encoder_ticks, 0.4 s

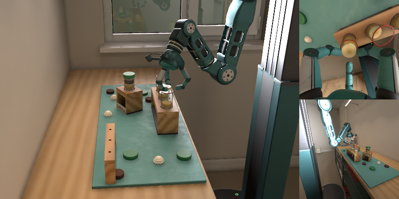R joints -11 5 140 17 -107 165, 373 91 193, 0 0 -100, -80 -61 0, 39, tips 0 -28 137, 24 14 136, -23 13 136. Torso joints 772. Base. Camera 599 1333 703, -10 -91 -40, -99 11 0
1920,2103,3643,2245,827,3924,39,0,-28,137,24,14,136,-23,13,136,772,0,0,2048

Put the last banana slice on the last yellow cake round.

1919,2089,3633,2242,851,3916,40,0,-30,137,25,14,137,-24,13,136,772,0,0,2048
